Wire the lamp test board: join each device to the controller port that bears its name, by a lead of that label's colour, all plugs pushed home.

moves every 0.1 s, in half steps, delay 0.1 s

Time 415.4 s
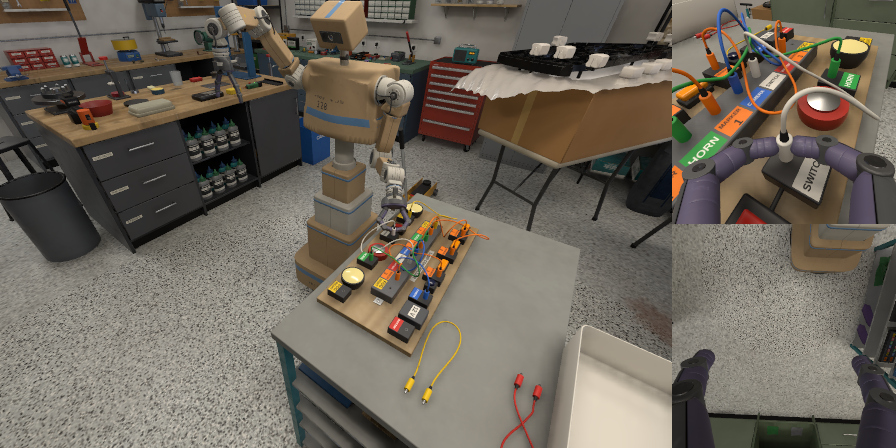C537 R394581577499600498580500440126t500426646i500574647e424520625 L554664455491548413401502511008t500513630i500489631e556649573

L502524502t500479485i500531475
L502526502
L502526502
L502526502
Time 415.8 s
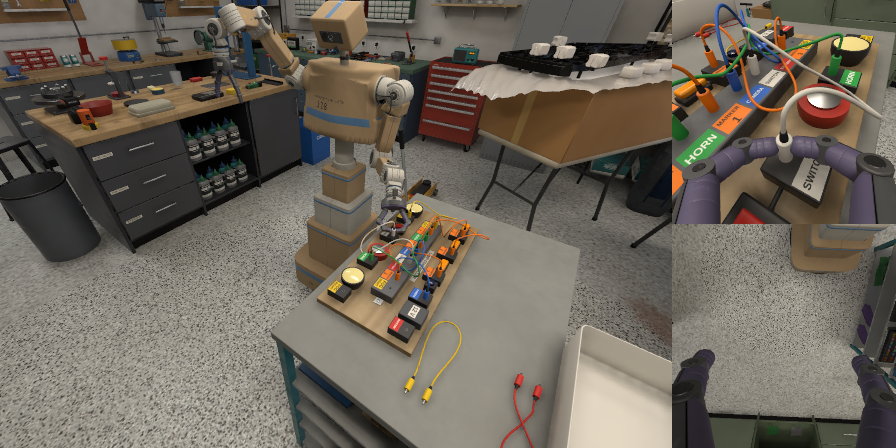C537 R394581577499600498580500440126t500426646i500574647e424520625 L553665455491548413401502511008t500513630i500489631e556649573

L502530502
L502532500
L504500500502500500500
L504498502
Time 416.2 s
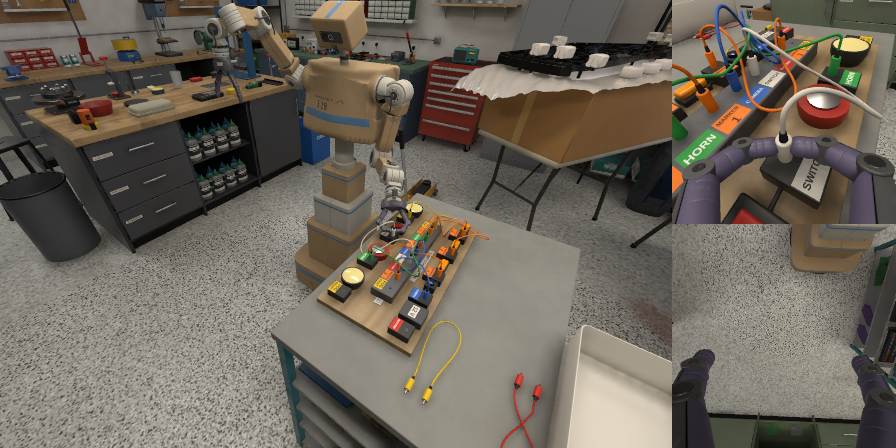C537 R394581578499600498580500440126t500426646i500574647e424520625 L553666455491547412401503511007t500512629i500489630e556649573

hold
L502500502
hold
hold
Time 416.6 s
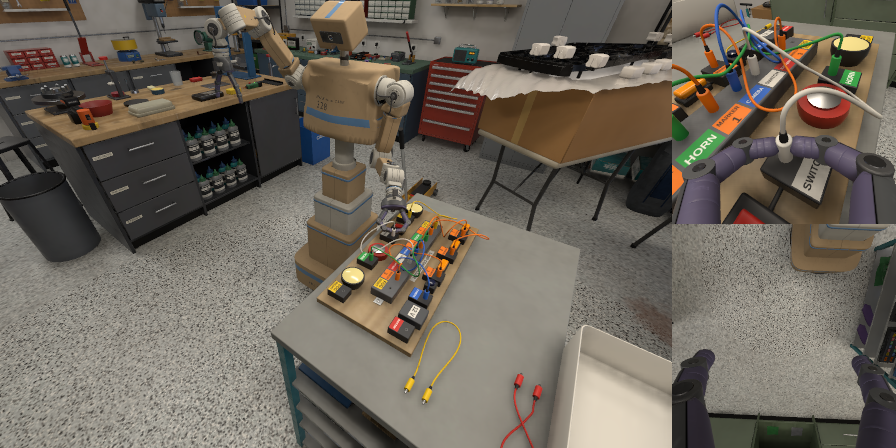C537 R394581577499600498580500440126t500426646i500574647e424520625 L553665455491548413401502511007t500512630i500489631e556649573

L502500502502500500500t500485490i500523484
L502500504504500500500t500495497i500508496e508500495
Lt500501500i500499500e514502497
Lt500503500i500497500
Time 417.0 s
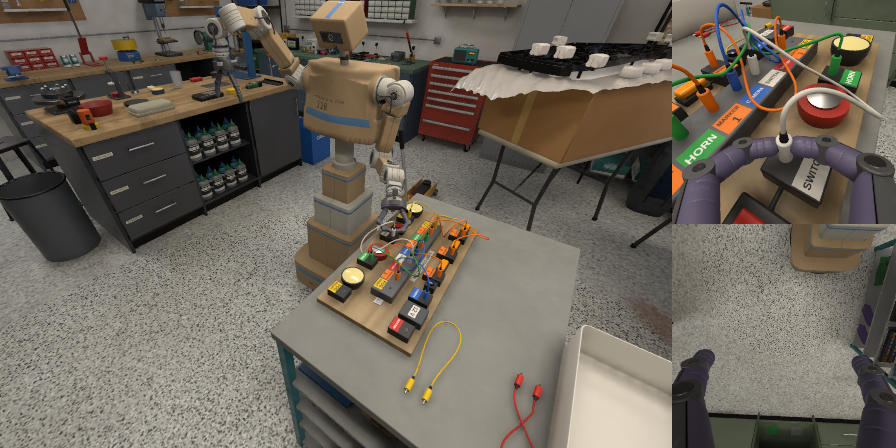C537 R394581577499600498580500440126t500426646i500574647e424520625 L554665455491549413401502511008t500513630i500489631e557649573

Lt500505500i500494500
Lt500507500i500492500
Li500494500
Lt500502500i500497500
